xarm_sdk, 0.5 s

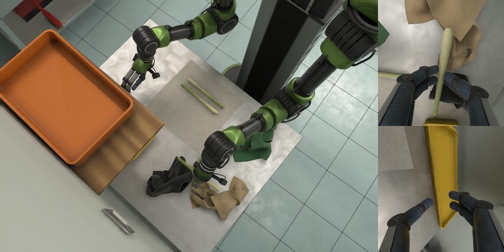R 492 -314 916, 77 1 -64, 64 0 77, 31, tips 0 -25 146, 12 23 147, -12 24 146. L 571 130 902, 4 0 -100, 99 9 4, 9, tips 0 14 144, 12 -12 146, -12 -13 146. Base. Camera 729 210 2141, -21 -19 -96, -66 75 0
right.set_servo_cartesian([491.9, -313.7, 916.3, 129.9, 0.0, 90.4])
right.set_gripper_position(210)
right.move_thumb(0.0, -24.9, 145.9)
right.move_index(11.5, 23.2, 146.5)
right.move_middle(-11.5, 23.6, 146.3)
left.set_servo_cartesian([570.9, 130.2, 902.1, 177.6, 0.0, 95.2])
left.set_gripper_position(64)
left.move_thumb(0.0, 14.1, 144.5)
left.move_index(11.5, -12.2, 146.4)
left.move_middle(-11.5, -12.8, 146.2)
base.move(0.0, 0.0, 0.0)

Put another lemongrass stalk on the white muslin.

right.set_servo_cartesian([492.0, -313.7, 916.2, 129.9, 0.0, 90.4])
right.set_gripper_position(211)
right.move_thumb(0.0, -25.4, 145.9)
right.move_index(11.5, 23.1, 146.4)
right.move_middle(-11.5, 22.8, 146.3)
left.set_servo_cartesian([464.8, 49.1, 899.7, 179.1, -0.1, 93.9])
left.set_gripper_position(0)
left.move_thumb(0.0, 4.7, 140.4)
left.move_index(11.5, -4.9, 143.6)
left.move_middle(-11.5, -5.8, 143.8)
base.move(0.1, 0.0, 0.0)
